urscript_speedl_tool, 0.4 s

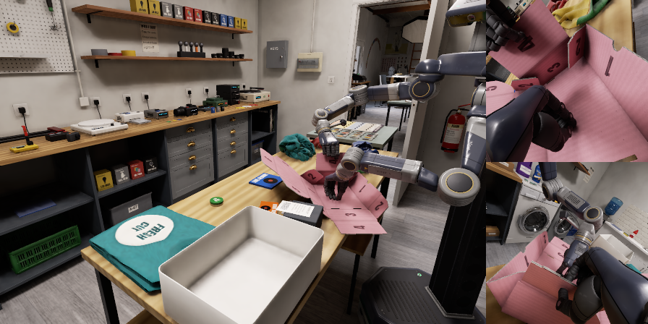R 408 406 1154, 13 95 -28, -3 -28 -96, 0, tips 19 30 111, 21 43 105, 7 46 63, -10 46 59, -22 42 51. L 390 520 1026, -1 100 0, 5 0 -100, 0, tips 11 -39 120, 21 -44 123, 3 -47 123, -12 -51 122, -27 -53 110. Base. Camera 1336, 0 33 94, 100 1 0

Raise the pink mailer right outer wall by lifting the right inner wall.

speedl(in_tool([-0.002, 0.029, 0.024, -0.04, 0.00, -0.01]), a=5) # right
rq_move(255) # right
set_thumb([0.000, 0.003, -0.004]) # right
set_index([0.000, 0.000, 0.000]) # right
set_middle([0.000, 0.001, -0.003]) # right
set_ring([0.000, 0.000, 0.000]) # right
set_little([0.000, 0.000, 0.000]) # right
speedl(in_tool([0.000, -0.001, 0.000, 0.00, 0.00, 0.00]), a=5) # left
rq_move(254) # left
set_thumb([0.000, 0.000, 0.000]) # left
set_index([0.000, 0.000, 0.000]) # left
set_middle([0.001, 0.003, 0.001]) # left
set_ring([0.000, 0.000, 0.000]) # left
set_little([0.000, 0.000, 0.000]) # left
set_base([0.000, 0.000, 0.000])
